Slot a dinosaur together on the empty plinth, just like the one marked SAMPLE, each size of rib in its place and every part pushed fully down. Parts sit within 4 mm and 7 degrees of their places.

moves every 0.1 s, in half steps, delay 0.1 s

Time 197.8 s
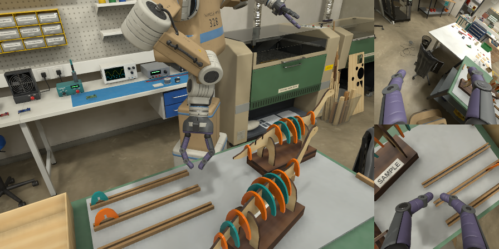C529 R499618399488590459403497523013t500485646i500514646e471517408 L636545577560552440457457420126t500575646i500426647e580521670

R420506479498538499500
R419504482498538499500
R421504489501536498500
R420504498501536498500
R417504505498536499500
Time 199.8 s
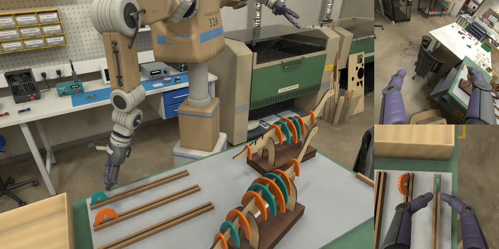C529 R431632401461590482457500590013t500485646i500515646e459512413 L635545577561552440457457420126t500575646i500426647e580521670

R485528494
R481538493t500499500
R481538493e532548495
R484528496e515538499
R487518501
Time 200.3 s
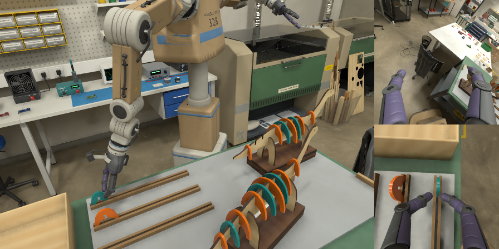C529 R428641399461590482457499590015t500483646i500515646e467523411 L636545577560552440457457420126t500575646i500426647e580521670

hold
hold
R499498502
hold
R499498502501500498500t500505500i500496500
hold
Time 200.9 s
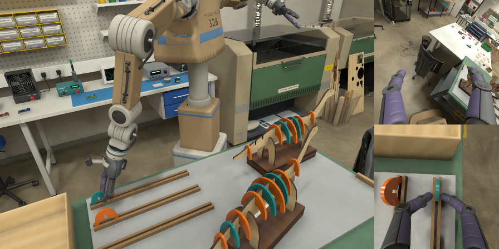C529 R427643399461590482457500590015t500484646i500515646e467524411 L636545577561552440457457420126t500575646i500426647e580521670

Rt500505500i500496500
Rt500505500i500496500
Rt500505500i500496500
Rt500505500i500496500
Rt500505498i500492497
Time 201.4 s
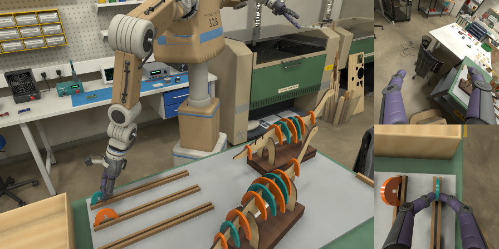C529 R427643399461591482457500590003t500491646i500511647e467524411 L636545577561552440457457420126t500575646i500426647e580521670

Rt500513493i500479489
Rt500521487i500467479
Rt500523485i500466477
R497494501t500523486i500465477
R497478501
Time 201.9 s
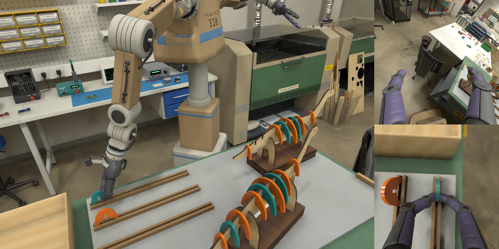C529 R427643399461591482457500590000t500493645i500509646e467524411 L636545577561552440457457420126t500575646i500426647e580521670

R501460503t500522487i500465478
R512446502
R528444500499496502500e476440506 Le500502500
R556458498499490502500e488458504
R583476495501484503500
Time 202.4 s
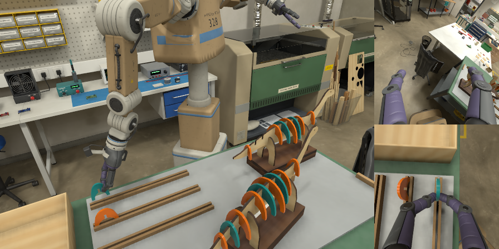C529 R433631399461590480454500589000t500493645i500509646e461511412 L635545577561552440457457420126t500575646i500426647e580522670

R600488495500474504500
R599494497502468507500
R595496497502464507500
R588496499500464506500
R587496501498464506500
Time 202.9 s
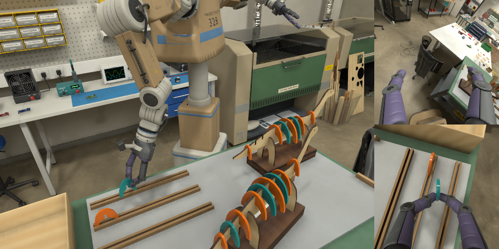C529 R459629397464589471431496572000t500493645i500509646e465514410 L636545577561552440457457420126t500575646i500426647e580521670

R589494501498464506500
R591494502500464504500
R593494503500462504500
R590492504499462504500
R592490505497462501500
